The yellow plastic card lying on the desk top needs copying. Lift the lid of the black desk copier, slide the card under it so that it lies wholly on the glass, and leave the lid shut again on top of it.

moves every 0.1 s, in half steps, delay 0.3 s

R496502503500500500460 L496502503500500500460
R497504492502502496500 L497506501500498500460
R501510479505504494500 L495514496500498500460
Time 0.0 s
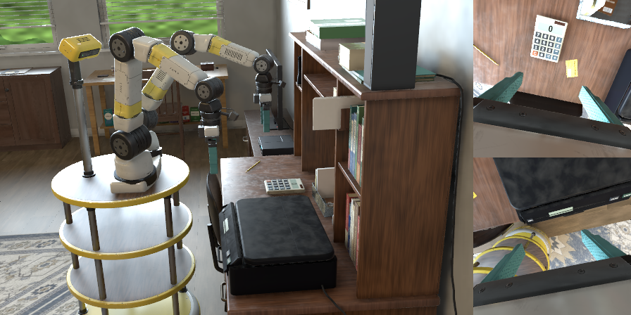C519 R473656674500600500504500400110e398554714 L524658789500600500504500400110e437567813

R506520459511510490500 L495530487500496500500
R512530437519514484500 L496548480500492500460
R515534423523516480500 L497562474500490500460
R515536418524518478500 L496568471500488500460
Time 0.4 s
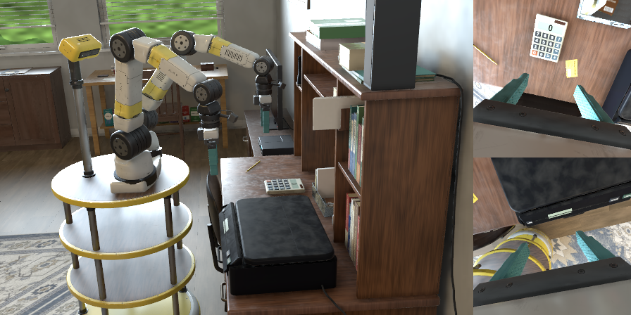C519 R474658671503600503502503400081e398555713 L523660788500600500506500400078e438568812

R515536418524518478500 L494570471498488499465
R516534419524518478500 L494570471499488497500
R516534419521518479500 L496570471501488498500
R515534418521518479500 L496570471500488500500
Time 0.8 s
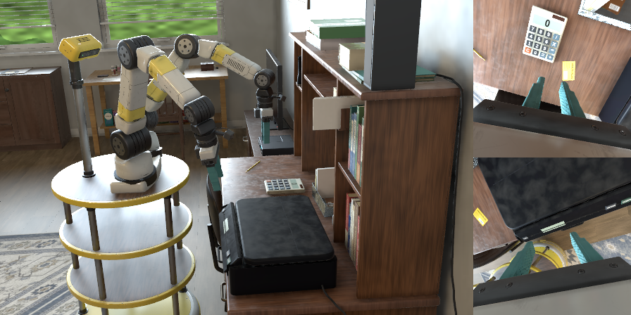C519 R478665654518596519491521403070e407559702 L523674782499600500514500401030e442571809

R516534419522518477500 L496570471498488499500
R516532419522518477500 L496570471498488499500
R516532421524518478500 L496570471500488500500
R516532421524518478500 L496570471500488500500
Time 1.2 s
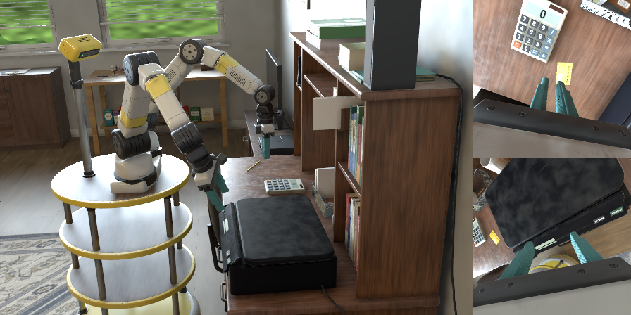C519 R482673636536588532483540410070e413570684 L523689775500600500523500403016e447575803

R515532418521518479500 L495570473498488499500
R516532417521518479500 L496570476499488497500
R516532419524518478500 L496572480501490498500
R518532420524518478500 L497574483500494500500
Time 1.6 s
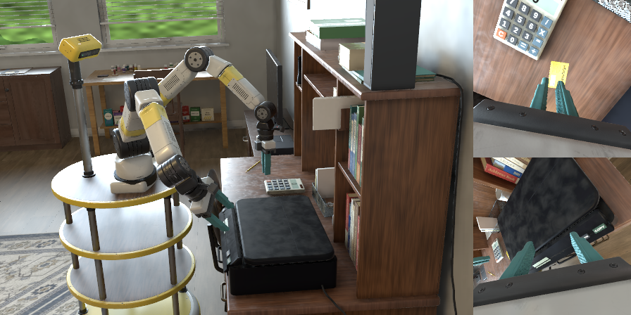C519 R486680617554574540479558421070e415587665 L523704769499600500532500405016e453582797

R522534431522518477500 L498572490
R527540444522520477500 L497568496498498499500
R532548465524520478500 L497554501
R538552485524518478500 L497536501
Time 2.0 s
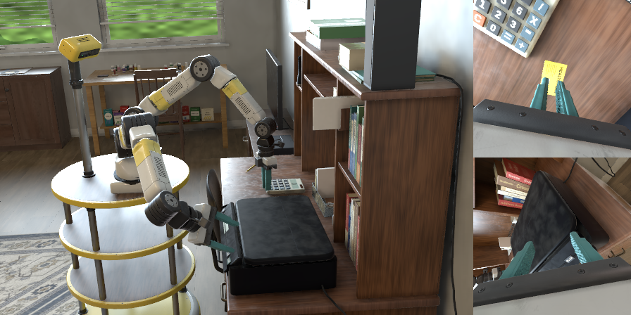C519 R490687599570557544480574435070e413612649 L523720764500600500537500407016e459591791

R537548498519516483500 L497518501
R527536504512512488500 L497506501
R514520507506508492500
hold
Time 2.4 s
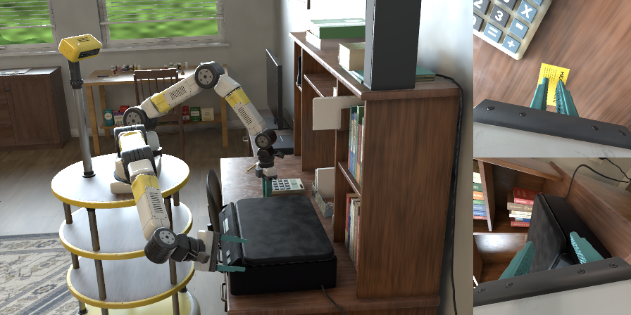C519 R498697592583537542485587452070e411638641 L523731764500600500538500407016e463598789

hold
R497498505
R497500505
hold
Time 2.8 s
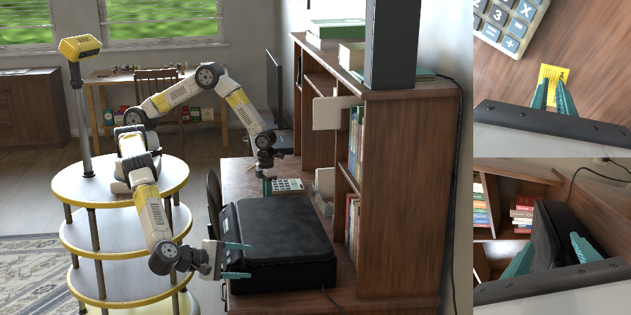C519 R501701592586531540487589457070e411643641 L523731764500600500538500407016e463598788

L496500503
L494500504
hold
hold
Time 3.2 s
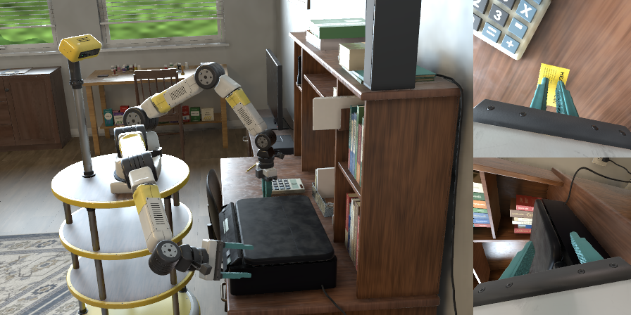C519 R501701592586532540487589457070e411643641 L523731764500600500538500407016e463598788

R499500506 L497502501
R510500511 L499506502
R519500516 L499510502
R521500521500498500500 L497510501
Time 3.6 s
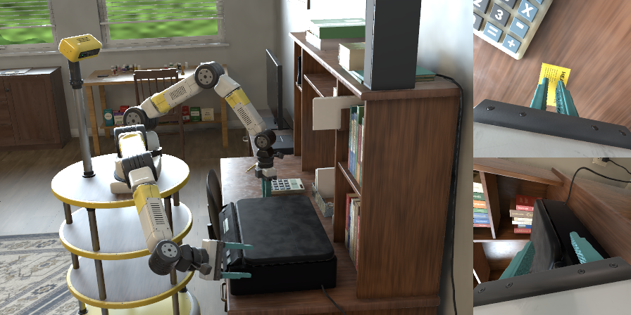C519 R501701592586532540487589457070e411643641 L522731764500600500538500407016e463598789

R517498524 L497508501
R509490518 L497508501
R501482512 L497508501
R497476510499502502500 L496508503
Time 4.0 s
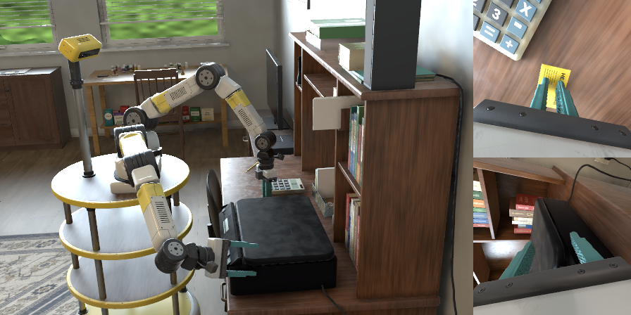C519 R505701595586532540488589457070e413642641 L523733764500600500538500407016e464599788

R498472513 L496510503
R498460519501502503500 L496512503
R500450527500504504500 L495514502
R505438531499504506500 L488516506
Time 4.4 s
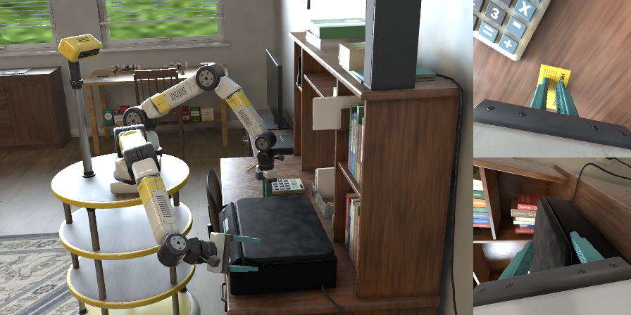C519 R507698597586533539486589456071e414636642 L523733764500600500538500407016e464599788

R513426533501504507500 L478516509500504500500
R523412535501506507500 L459514516502508501500
R532402535500506509500 L445516522502512501500
R542400533500506509500 L439516526499514502500
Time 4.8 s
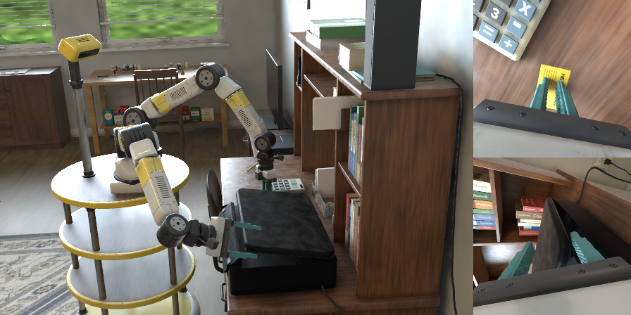C519 R507688600586537534480587455072e412620645 L522733764501600500538499407016e464599788

R549404523498506508500 L436516527499514502500
R559408521498506508500 L437516525500512500500
R564410519497508510500 L437516525502512501500
R572416521496508509500 L439516526501514503500
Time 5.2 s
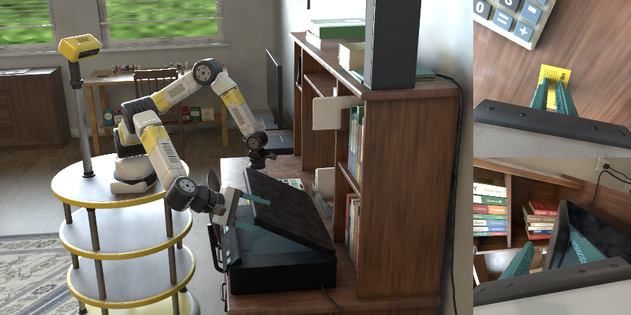C519 R515668605585544528471585455071e414601654 L513733768501600500529499404016e461594790

R576422521495506506500 L438516528499514502500
R582432519497506507500 L439516526499512502500
R582442519497504510500 L437516525502514501500
R566458516497502507500 L437516525502514501500
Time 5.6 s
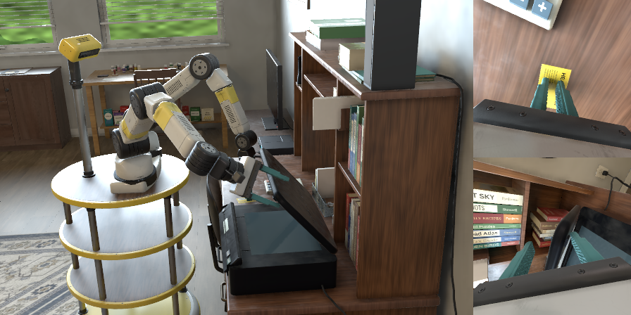C519 R529651608583552522461580455071e421592663 L502733772501600500520500402016e458589792

R544472514498500504500 L437516525499512502500
R522484510 L436516527499512502500
L440516524501512503500
L451516519502510501500
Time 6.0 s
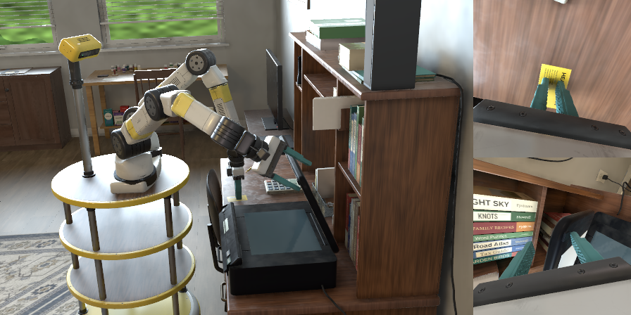C519 R544642610579559518454576454071e431595667 L491733777501600500510500401016e454585793

L464516516500508500500
hold
hold
R499496506
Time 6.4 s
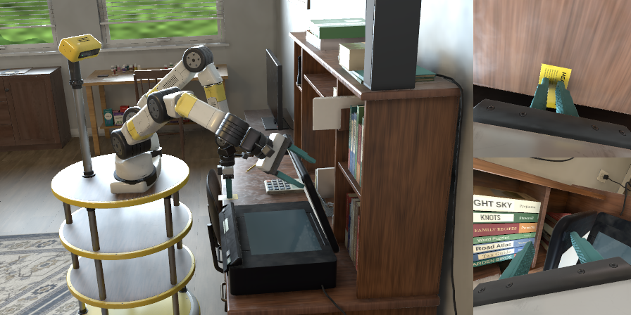C519 R546640610579559518454576454071e434597667 L482733780501600500502500400016e452581794

hold
L489514504
L491504505
L488494506502500501540
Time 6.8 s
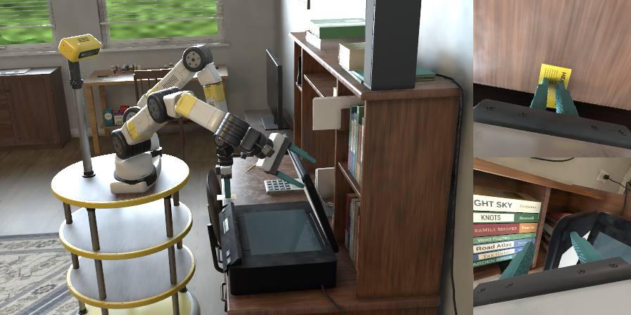C519 R546640610579559518454576455071e434597667 L481733781501600500501499400016e451581794

L486490502501498494540
L481488498500498487540
L470496497501496480540
L462502495501496479540
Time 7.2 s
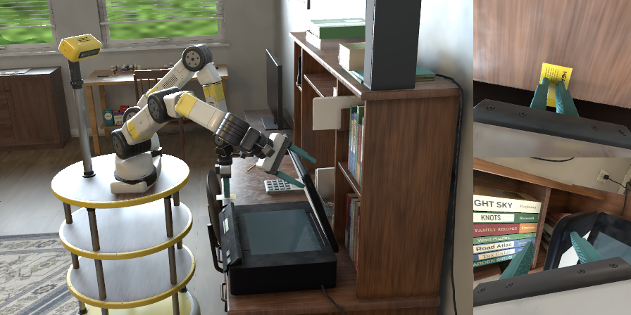C519 R546640610579559518454576455071e434597667 L479732781501600500501500400016e451580794

L469502496501496480520
L480502499500498487500
L488502501
L495502502501500498500
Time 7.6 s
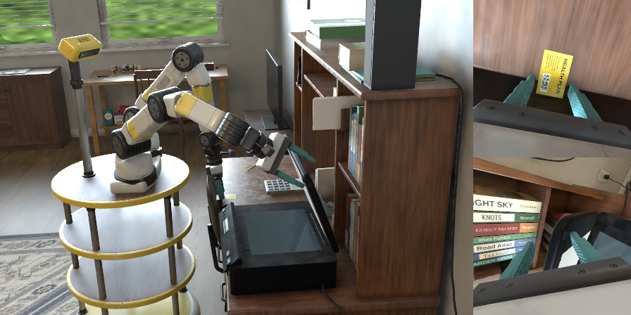C519 R546640610579559518454576455071e434597667 L473731780515599501504500400066e442577782

L497502501
hold
hold
hold
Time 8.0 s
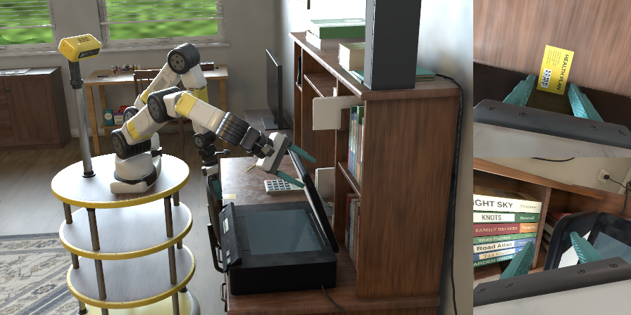C519 R546640610579559518454576455071e434597667 L472731780519598501505500400066e439578775

hold
L496502500
hold
hold
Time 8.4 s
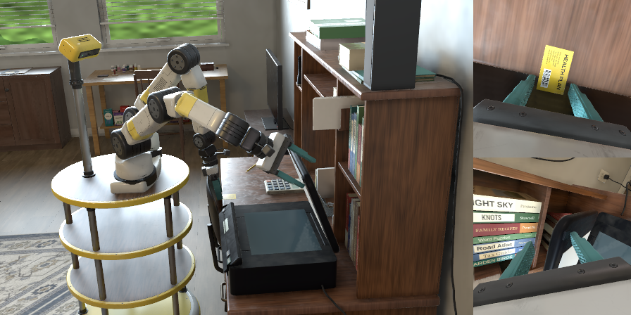C519 R546640610579559518454576455071e434597667 L472732780519598501505500400066e439578775

hold
L497506501
L499510502
L499512502
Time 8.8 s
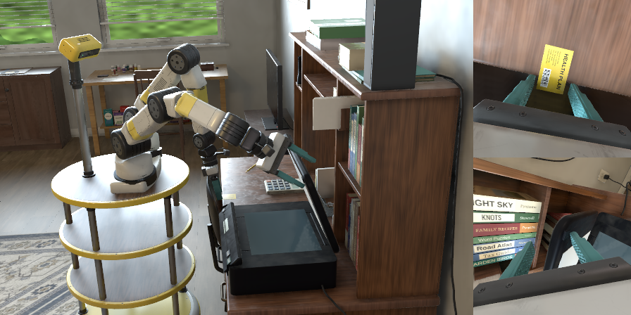C519 R546640610579559518454576455071e434597667 L471732780519598501505500400066e439578775

L496512503
hold
L497504501
hold
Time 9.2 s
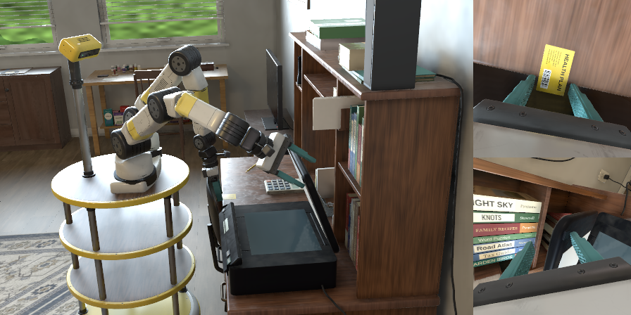C519 R546640610579559518454576455071e434597667 L472733780519598501505500400066e440579774

L497502501500500500483
hold
hold
hold
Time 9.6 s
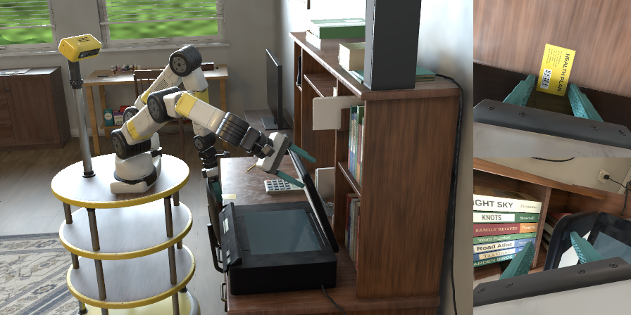C519 R546640610579559518454576454071e434597667 L472734780519598501505500400066e441580774

hold
hold
hold
hold
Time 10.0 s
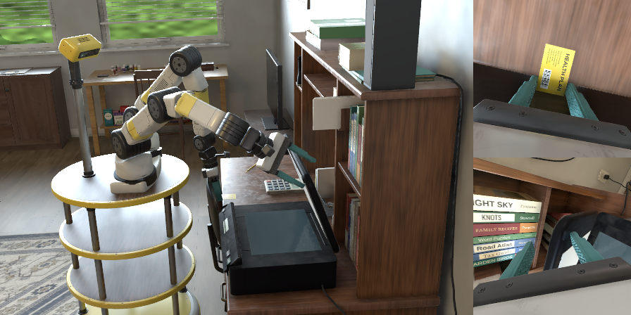C519 R546640610579559518454576455071e434597667 L472734780519598500505500400053e441580774

L497502501500500500495
hold
hold
L502486501
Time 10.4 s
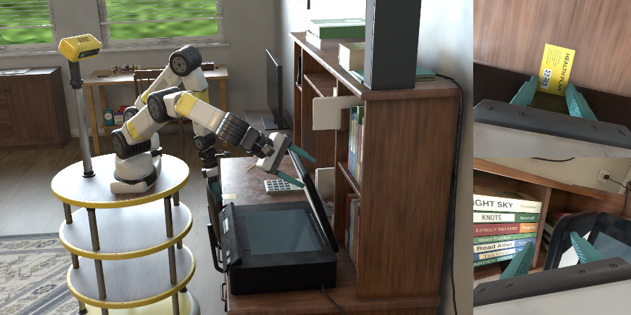C519 R546640610579559518454576454071e434597667 L472734780519598501505500400053e441580774

L509468500
L515454492
L521448479
L530450452
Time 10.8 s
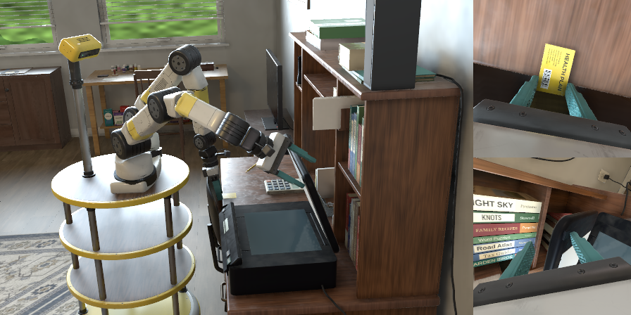C519 R546640610579559518454576454071e434597667 L472732780519598501505500400053e440579775

L538454430
R497500505 L542456418499498502500
L541458415499498502500e514510498
L539460414e520516492
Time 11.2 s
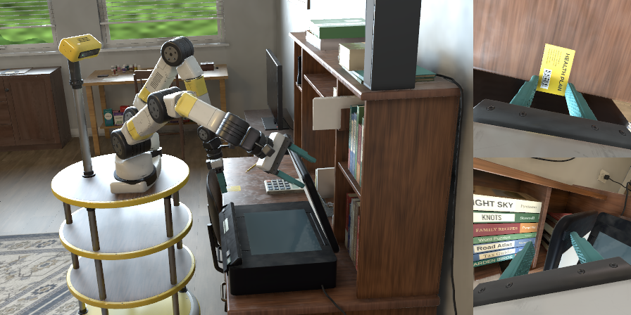C519 R546640610579559518454576454071e434597667 L478721773519598501505500400053e433571780

L539462414500500500500
L541462415
L541462415499498502500
L538464412
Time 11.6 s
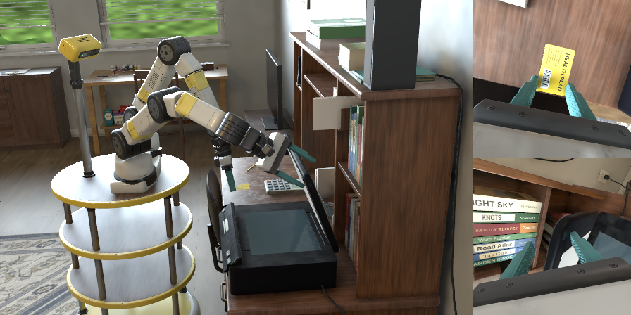C519 R546640610579559518454576454071e434597667 L488711754518598501506500400053e429570778

L534468410
L530474406
L524482403
L521490401
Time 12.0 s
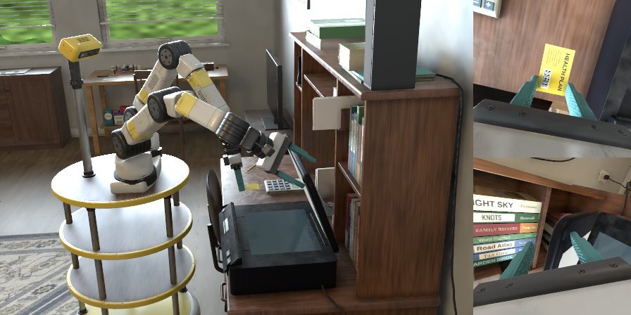C519 R546640610579559518454576454071e434597667 L497703734516599501507500400053e431573773

L515496399
L512502397
L507506397
L507508397
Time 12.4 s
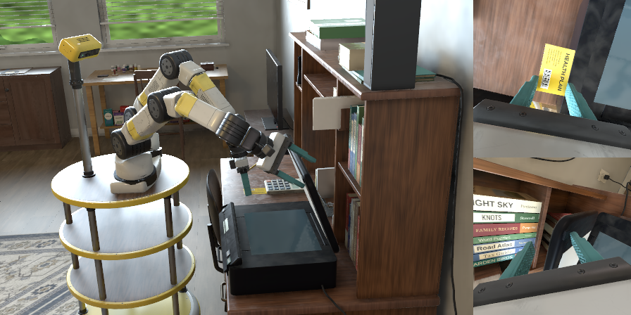C519 R546640610579559518454576454071e434597667 L503699712516599502507500400053e433581763

L508508400
L506512408
L505516420
L501526447
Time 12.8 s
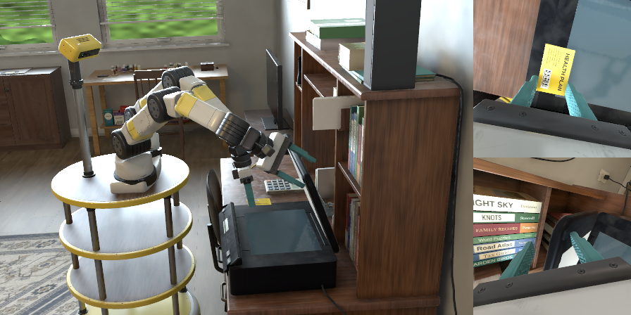C519 R546640610579559518454576454071e434597667 L505700689516599502507501400053e435595750

L497534474
L497530492
L496518500500500500500
L496508505
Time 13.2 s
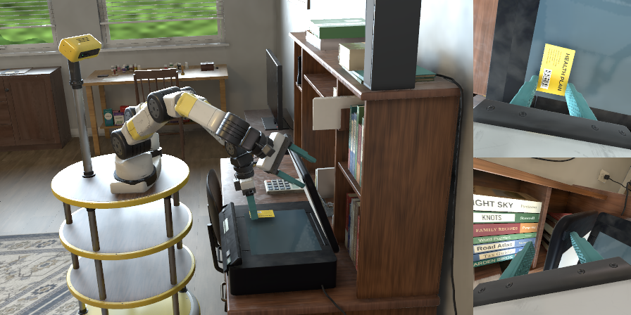C519 R546640610579559518454576454071e434597667 L507705674516599502507501400053e438613740

hold
hold
L496500505
hold
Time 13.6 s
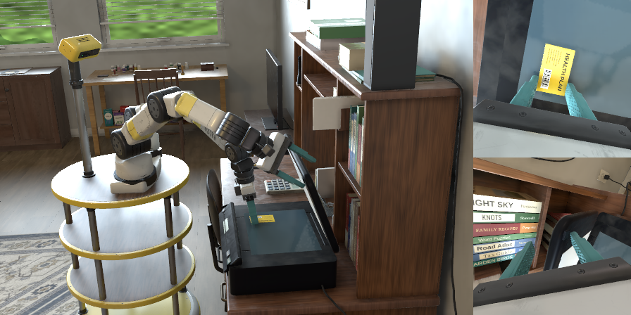C519 R546640610579559518454576454071e434597667 L507708673516599501507500400053e438617738

hold
hold
L495500506498500499513
hold
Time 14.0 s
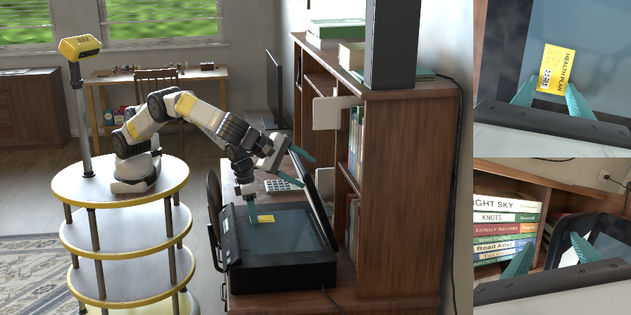C519 R546640610579559518454576454071e434597667 L507708673516599502507500400053e438617738

L496500505500500500500
hold
hold
hold
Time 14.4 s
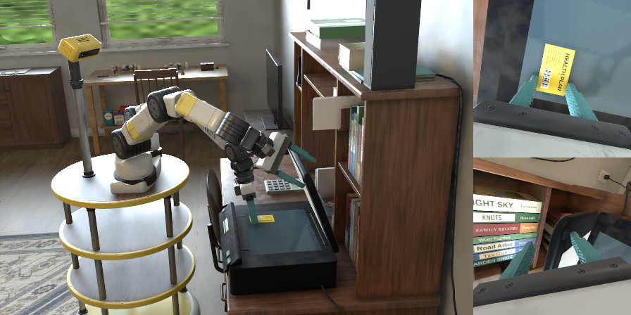C519 R546640610579559518454576454071e434597667 L507708673517599501507500400065e438616739

L496494505
L492480503
L489464510500500500524
L484452530
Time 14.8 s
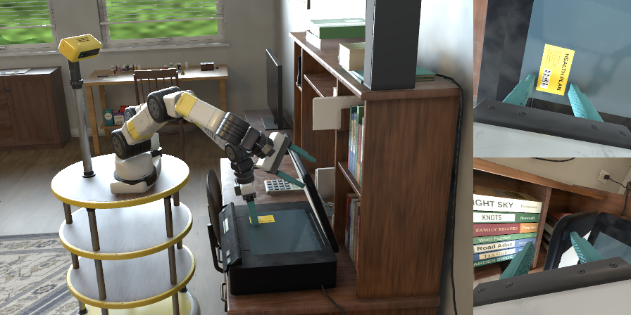C519 R546640610579559518454576454071e434597667 L507708673516599501507500400066e438616739

L480454555
L477468580
L478484598
L477490604
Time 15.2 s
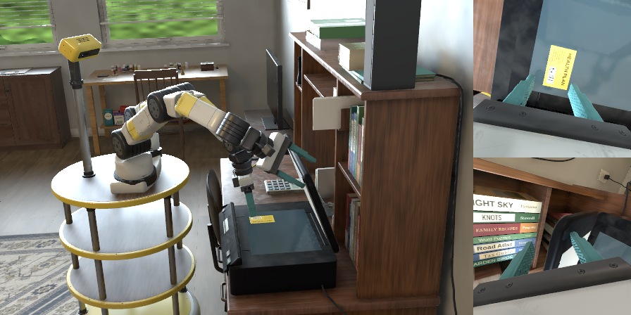C519 R546640610579559518454576454071e434597667 L505699677516599501507500400066e436609741

R493504505 L477490604
R489512504 L478490602
R479526497 L478490602
R468542489500500496500 L476490602
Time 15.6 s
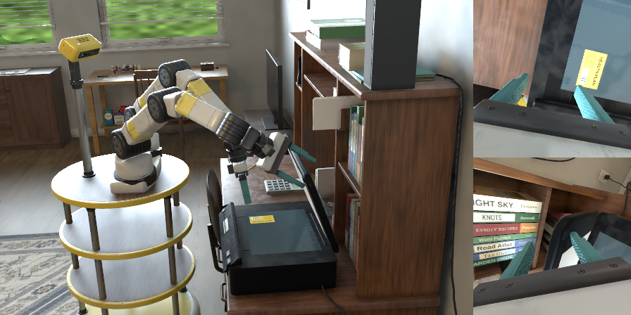C519 R546640610579558518454576454070e434597667 L500696697516599501507500400090e432589753

R454550489501500494500 L476490602
R434556489501500494500 L479490601
R422560492502498492500 L481492591
R418566490503496493500 L484494566
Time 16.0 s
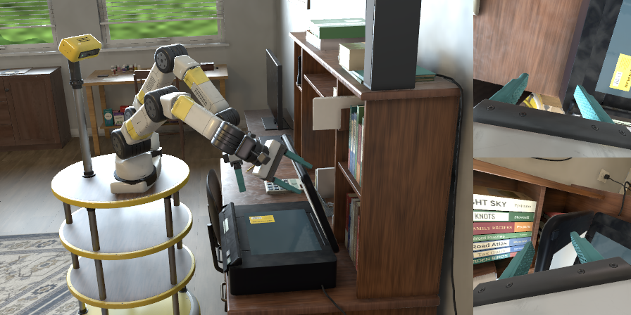C519 R542645609581556519457578454072e431596666 L496693720516599501507500400090e428576766

R419570488503492493500 L489498541
R425574486503492493500 L495500520
R427576485503492493500
R434580484503492493500
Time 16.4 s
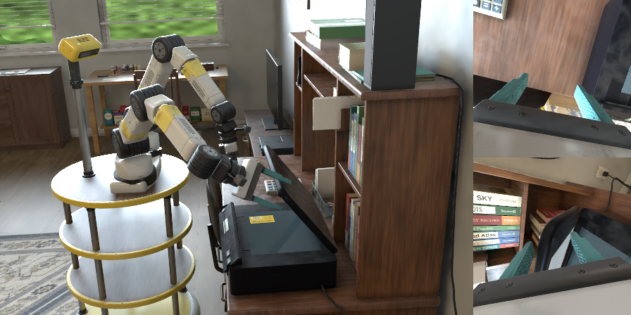C519 R526657607584550523463582456071e421594662 L493692736516599501507500400090e424568777

R441584479503492493500
R450584474502492492500
R457582473503492490500
R467578476503494490500
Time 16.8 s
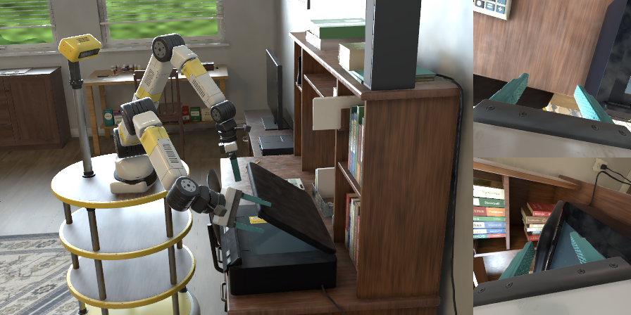C519 R512674603585544529471585456070e414602654 L492692738516599501507500400090e424567779

R475574477502494492500
R481566484501494494500 L496500503
R485560490503496495500
R491546496502496496500
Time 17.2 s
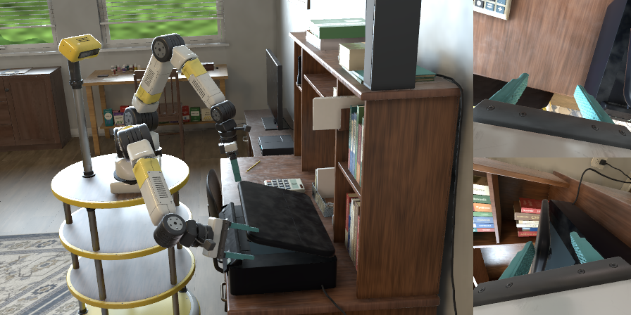C519 R504691597586537535480588456070e411621645 L492692738516599501507500400090e424567779

R494534499
R496522503499500497500
R496514505499500497500
R496510503501498498500
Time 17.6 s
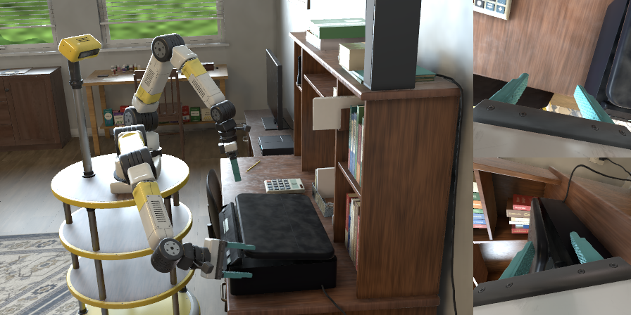C519 R502703594586534539485589457070e411639641 L492692738516599501507500400090e424567779

R496506503
R496506503
R496506505
R496508505
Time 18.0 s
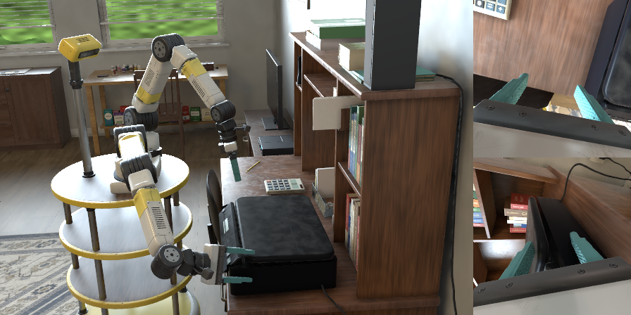C519 R502707594586532540486589457070e411645641 L492692738516599501507500400090e424567779

R498508504499500497500
R498508504
R495500502
R493482497
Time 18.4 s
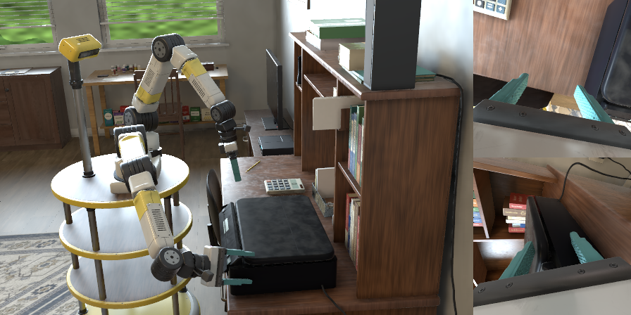C519 R502708594586532540487589457070e411646640 L492692738516599501507500400090e424567779

R481460489500500500520
R454440485
R435440482
R442454488
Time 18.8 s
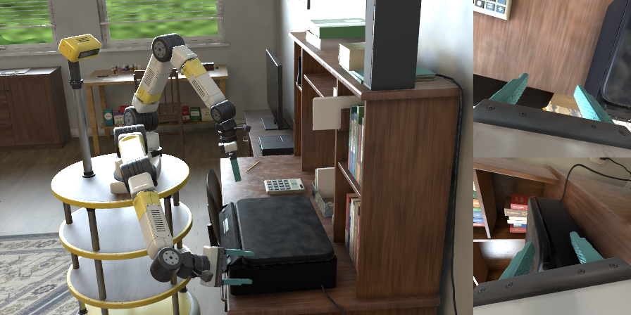C519 R501706593586531540487589457070e411647640 L492692738516599501507500400090e424567779

R462474495
R482488500
hold
hold
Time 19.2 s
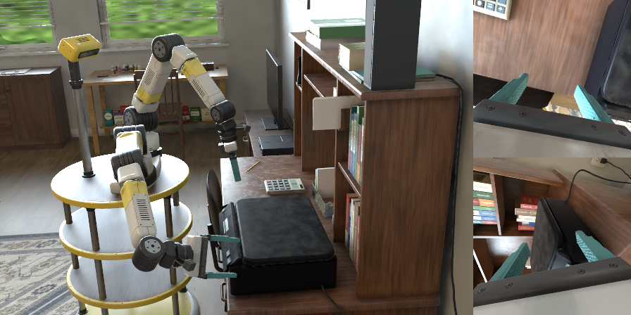C519 R490695589586531540487589457091e405639639 L492692738516599501507500400090e424567779

hold
hold
hold
R496500503
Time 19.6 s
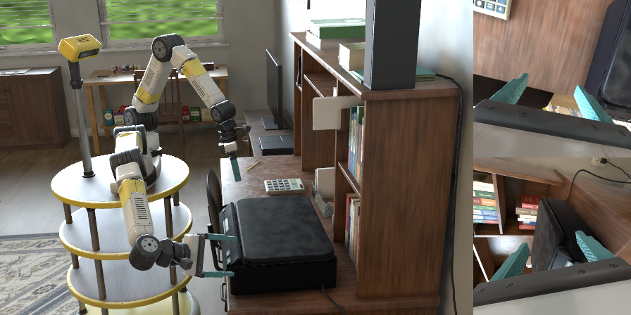C519 R489694589586531540488589457091e404639639 L492692738516599501507500400090e424567779

R495500506
hold
R496498505
hold
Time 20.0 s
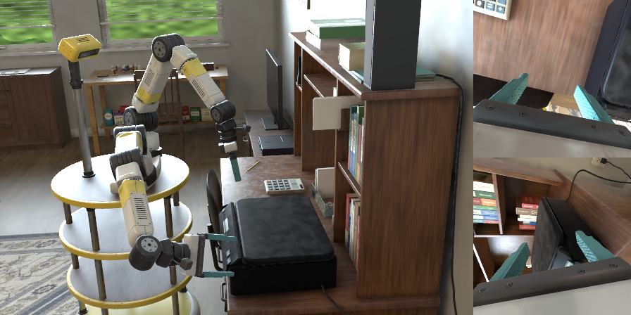C519 R489694589586531540488589457091e404639639 L492692738516599501507500400090e424567779

hold
hold
hold
hold
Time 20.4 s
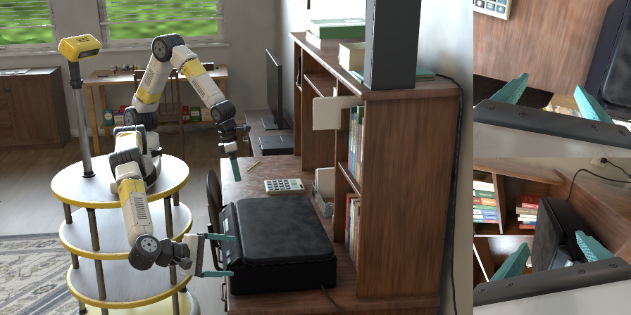C519 R488694589586531540488589457091e403638639 L492692738516599501507500400090e424567779

hold
hold
hold
hold
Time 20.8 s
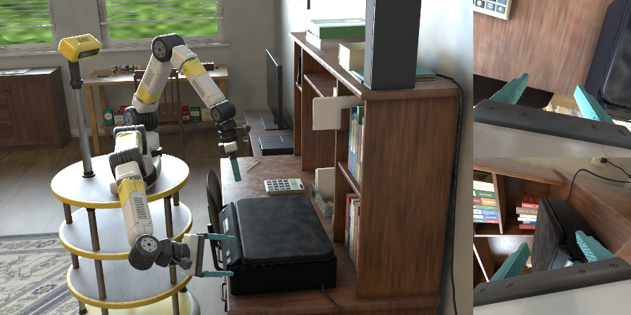C519 R488694589586531540488589457091e403638639 L492692738516599501507500400090e424567779

hold
hold
hold
hold
